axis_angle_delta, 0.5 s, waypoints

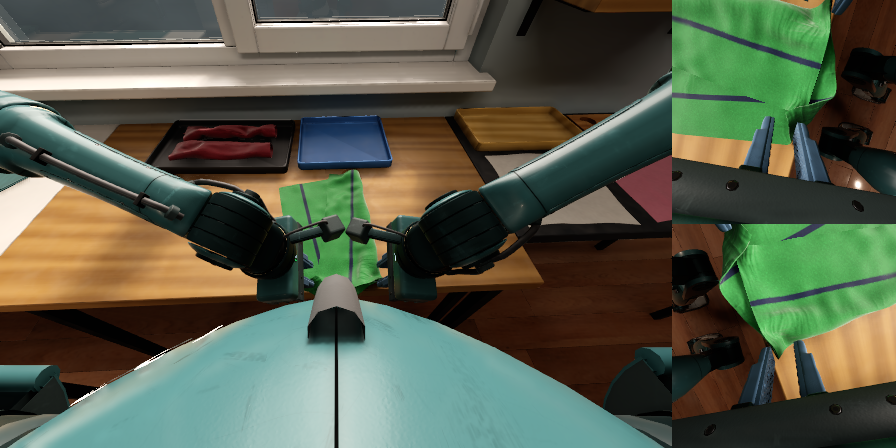R 306 -84 41, 26 18 -95, 97 -4 25, 22. L 304 52 42, 25 -24 -94, -97 -7 -24, 22. Base. Head 0 52. Camera 105 0 433, 62 0 -78, 0 -100 0

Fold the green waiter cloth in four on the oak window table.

right position: -0.2 -0.4 3.4; rotation: -0.43 0.67 0.61 9.3; gripper: 2.3
left position: 1.5 0.5 3.5; rotation: 0.08 0.76 0.65 6.9
base: 0.0 0.0 0.0
